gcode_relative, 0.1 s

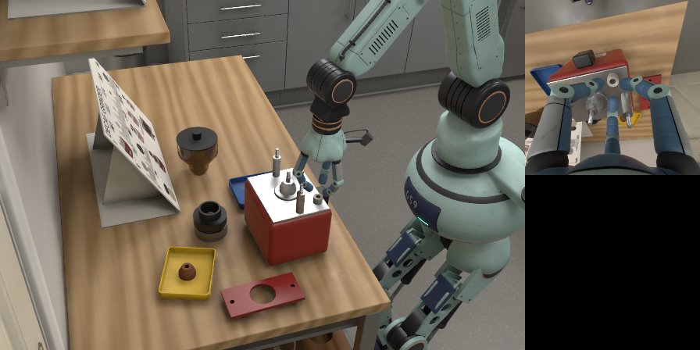R 376 40 188, 1 -1 -100, 70 72 0, 27, tips 0 -22 146, 18 10 146, -18 11 146. Base. Camera 895 928 1002, -31 -73 -61, -92 38 2

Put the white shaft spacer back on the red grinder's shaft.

G91 G1 X-0.2 Y0.2 Z-1.2 A0.0 B0.0 C0.0 S31.4
